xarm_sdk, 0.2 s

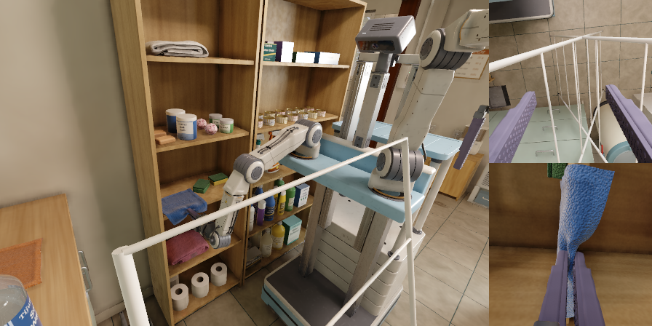R 725 -419 -5, 2 -100 -9, -1 9 -100, 4. L 517 391 496, 0 0 -100, 0 100 0, 80. Camera 1108 407 660, -58 -70 -42, -78 62 6
right.set_servo_cartesian([724.8, -418.7, -4.6, -95.2, -0.3, -178.6])
right.set_gripper_position(45)
left.set_servo_cartesian([516.7, 390.9, 496.1, 180.0, -0.1, 180.0])
left.set_gripper_position(850)

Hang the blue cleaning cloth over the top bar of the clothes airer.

right.set_servo_cartesian([724.9, -407.1, 1.7, -95.1, -0.3, -178.6])
right.set_gripper_position(0)
